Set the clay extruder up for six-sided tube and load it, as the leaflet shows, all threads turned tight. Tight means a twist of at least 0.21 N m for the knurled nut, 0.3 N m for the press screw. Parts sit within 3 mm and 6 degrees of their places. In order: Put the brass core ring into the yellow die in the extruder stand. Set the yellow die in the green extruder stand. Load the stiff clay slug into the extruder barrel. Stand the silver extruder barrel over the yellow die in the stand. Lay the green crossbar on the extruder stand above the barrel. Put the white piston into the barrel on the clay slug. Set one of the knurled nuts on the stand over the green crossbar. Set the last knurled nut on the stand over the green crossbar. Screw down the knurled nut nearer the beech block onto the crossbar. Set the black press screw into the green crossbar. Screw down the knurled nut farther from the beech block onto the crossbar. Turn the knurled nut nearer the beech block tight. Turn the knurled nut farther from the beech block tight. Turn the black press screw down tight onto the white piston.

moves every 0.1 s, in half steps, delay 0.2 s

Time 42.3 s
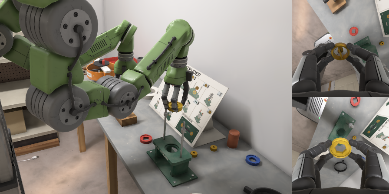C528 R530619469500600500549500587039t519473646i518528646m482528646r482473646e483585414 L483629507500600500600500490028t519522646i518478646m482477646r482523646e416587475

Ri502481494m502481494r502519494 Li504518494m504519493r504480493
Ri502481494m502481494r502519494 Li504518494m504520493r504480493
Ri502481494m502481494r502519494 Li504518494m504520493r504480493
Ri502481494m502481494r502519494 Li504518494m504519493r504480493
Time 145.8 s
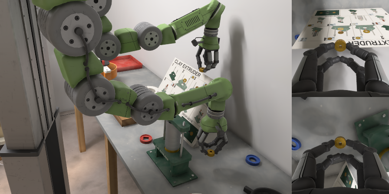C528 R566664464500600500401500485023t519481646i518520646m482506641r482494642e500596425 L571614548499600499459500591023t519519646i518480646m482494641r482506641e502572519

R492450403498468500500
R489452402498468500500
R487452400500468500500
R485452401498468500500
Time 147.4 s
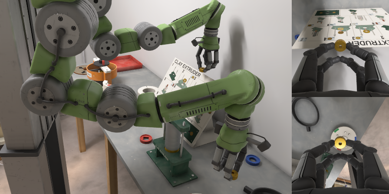C528 R562633401500600500436500423023t519481646i518520646m482506641r482494642e486585401 L571614548499600499459500591023t519519646i518480646m482494641r482506641e502572519

B498499504
B491495515
B482490530
B473484545
B466480557
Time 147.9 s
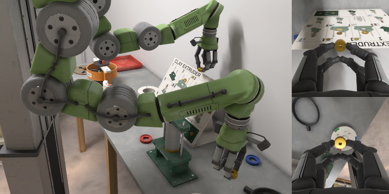C528 R562633403500600500438500422023t519481646i518520646m482506641r482494642e485585401 L568615550499600499457500590023t519519646i518480646m482494641r482506641e499572520

B461477565
B459476568
B460476568
B463477563
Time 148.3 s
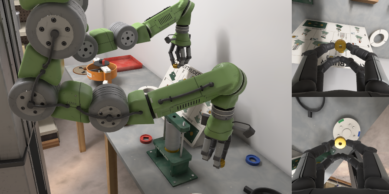C528 R554633414500600500451500413023t519481646i518520646m482506641r482494642e479585399 L535614560500600499443501582023t519519646i518480646m482494641r482506641e473572519

B468480555
B475485544
B483490530
B492496514
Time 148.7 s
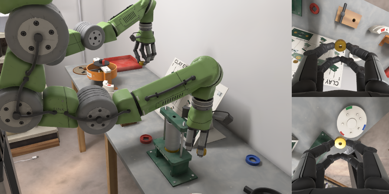C528 R543633425500600500469500405023t519481646i518520646m482506641r482494642e473585397 L497614565500600499428501570023t519519646i518480646m482494641r482506641e445572513

hold
hold
hold
hold
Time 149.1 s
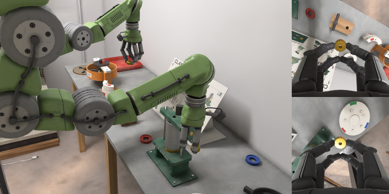C528 R540633428500600500474500403023t519481646i518520646m482506641r482494642e471585396 L486613565500600499424501565023t519519646i518480646m482494641r482506641e436572511

hold
R489490488 L506492467
R486486487 L522494443
R492490492500502500500 L536496425
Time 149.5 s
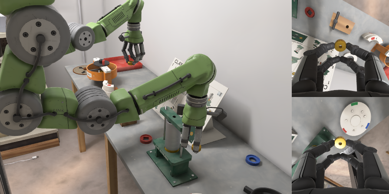C528 R540633429500600500474500403023t519481646i518520646m482506641r482494642e471585396 L487614566500600499424500566023t519519646i518480646m482494641r482506641e436572511

R497496497e502500501 L543496412e508496459
Re504508501 L548496405e509494454
Re502508501 L545496404e509492456
L543498404e510496460
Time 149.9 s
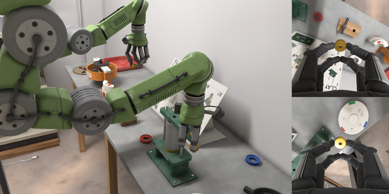C528 R538631427500600500473500404023t519481646i518520646m482506641r482494642e470585395 L494613550500600499424500566023t519519646i518480646m482494641r482506641e437572503

L543496402e513502464
L541500403e520508466
L544500406e523506467
L546502406e523502469
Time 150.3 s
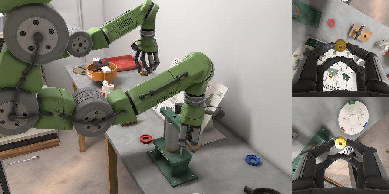C528 R538631427500600500473500404023t519481646i518520646m482506641r482494642e470586395 L504613529499600500424500566023t519519646i518480646m482494641r482506641e439572493

R500498500 L544502406e523496469
L542506405e525498469
L542508407e527502468
L541516409
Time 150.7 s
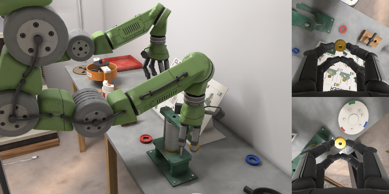C528 R539631427500600500473500404023t519481646i518520646m482506641r482494642e470586396 L514614508499600500424500565023t519519646i518480646m482494641r482506641e444572486

L537522418
L523530445
L510534475
L500522494
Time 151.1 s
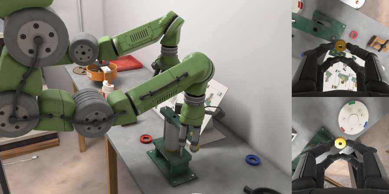C528 R539631427500600500473500404023t519481646i518520646m482506641r482494642e470587396 L524618488499600500424499565023t519519646i518480646m482494641r482506641e450574479

L498506500
hold
L496498501
hold
